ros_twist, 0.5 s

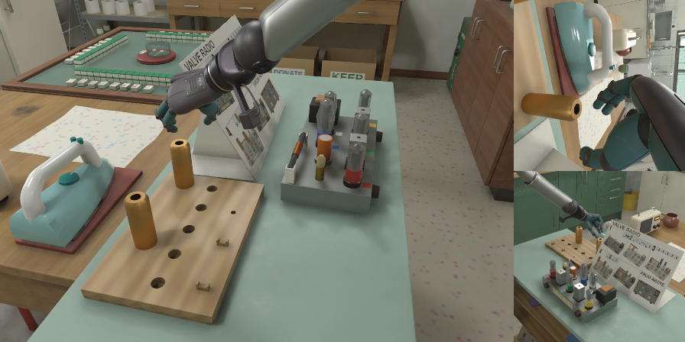R 776 -134 171, 28 -56 -78, 89 45 -1, 52, tips 15 13 124, 24 80 125, 6 81 125, -10 40 66, -21 38 60. Base. Camera 476 513 525, 21 -80 -56, -97 -24 -1

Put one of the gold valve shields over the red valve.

twist: {linear: {x: 0.019, y: 0.009, z: -0.024}, angular: {x: -0.02, y: -0.01, z: 0.06}}
gripper: {position: 0.053}
thumb: {thumb_x: 0.000, thumb_y: 0.000, thumb_z: 0.000}
index: {index_x: 0.000, index_y: 0.000, index_z: 0.000}
middle: {middle_x: 0.000, middle_y: 0.000, middle_z: 0.000}
ring: {ring_x: 0.000, ring_y: 0.000, ring_z: 0.000}
little: {little_x: 0.000, little_y: 0.000, little_z: 0.000}
cmd_vel: {linear: {x: 0.000, y: 0.000}, angular: {z: 0.000}}
